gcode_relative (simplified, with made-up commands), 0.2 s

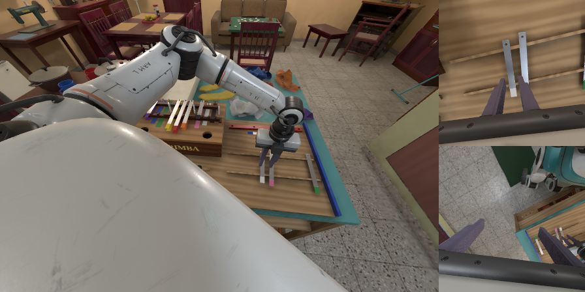R 303 -319 496, 0 0 -100, 0 100 0, 128. L 482 119 76, 0 0 -100, 52 -85 0, 29. Base. Head 42 52. Camera 126 50 579, 46 41 -78, 67 -74 0

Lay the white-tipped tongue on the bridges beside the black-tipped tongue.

T2 G91 G1 X-2.1 Y0.6 Z-22.2
